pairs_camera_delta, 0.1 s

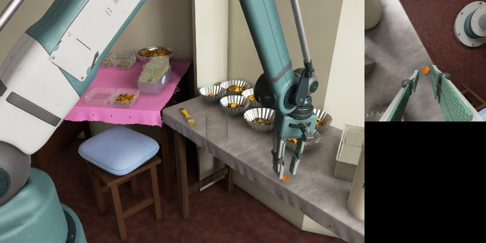R 345 154 1080, 0 88 48, -99 6 -11, 39. Camera 1412, -5 -87 -48

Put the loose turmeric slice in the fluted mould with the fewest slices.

position x=+1 y=+14 z=+8 rotation rx=+0.1 ry=+1.7 rz=+1.0
